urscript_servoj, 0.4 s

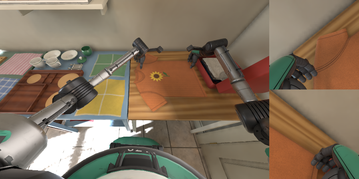R joints 52 36 -27 68 32 -65 13, 668 -370 824, -1 -8 -100, 100 -9 -1, 50, tips 15 15 124, 21 79 125, 4 79 125, -12 80 122, -27 82 109. L joints 61 3 -52 65 14 -75 49, 647 -13 823, 0 0 -100, -100 -4 0, 49, tips 15 -15 124, 21 -79 126, 4 -80 125, -12 -80 122, -27 -82 109. Torso joints 228. Base. Head 3 49. Camera 137 4 1266, 55 3 -84, 5 -100 -1
servoj([0.8992, 0.6227, -0.4709, 1.1908, 0.5569, -1.1337, 0.2253]) # right
rq_move(123) # right
set_thumb([0.015, 0.015, 0.124]) # right
set_index([0.021, 0.079, 0.125]) # right
set_middle([0.004, 0.079, 0.125]) # right
set_ring([-0.012, 0.080, 0.122]) # right
set_little([-0.027, 0.082, 0.109]) # right
servoj([1.0718, 0.0570, -0.9138, 1.1389, 0.2523, -1.3011, 0.8497]) # left
rq_move(124) # left
set_thumb([0.015, -0.015, 0.124]) # left
set_index([0.021, -0.079, 0.126]) # left
set_middle([0.004, -0.080, 0.125]) # left
set_ring([-0.012, -0.080, 0.122]) # left
set_little([-0.027, -0.082, 0.109]) # left
set_torso([0.228])
set_base([0.000, 0.000, 0.0000])
set_head([0.0507, 0.8499])

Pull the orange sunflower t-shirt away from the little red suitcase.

servoj([0.8723, 0.6222, -0.4682, 1.1904, 0.5471, -1.0918, 0.2329]) # right
rq_move(122) # right
set_thumb([0.015, 0.014, 0.124]) # right
servoj([1.0559, 0.0592, -0.9212, 1.1308, 0.2364, -1.2735, 0.8592]) # left
rq_move(123) # left
set_thumb([0.015, -0.014, 0.124]) # left
set_base([0.000, 0.000, 0.0003])
set_head([0.0497, 0.8492])
